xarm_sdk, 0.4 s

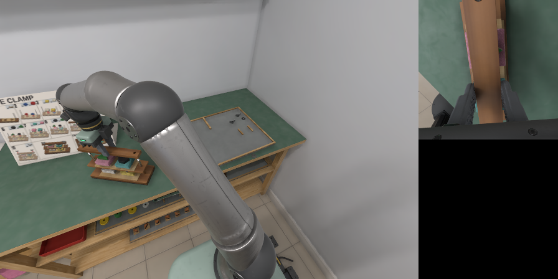R 532 311 923, 0 1 -100, 85 -52 0, 31. Base. Camera 7 118 1393, 64 -28 -72, -39 -92 0
arm.set_servo_cartesian([532.1, 310.5, 922.6, -179.8, -0.2, 58.5])
arm.set_gripper_position(241)
base.move(0.0, 0.0, 0.0)

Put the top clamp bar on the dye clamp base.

arm.set_servo_cartesian([531.9, 310.4, 902.6, -179.8, -0.2, 58.4])
arm.set_gripper_position(170)
base.move(0.0, 0.2, 0.0)
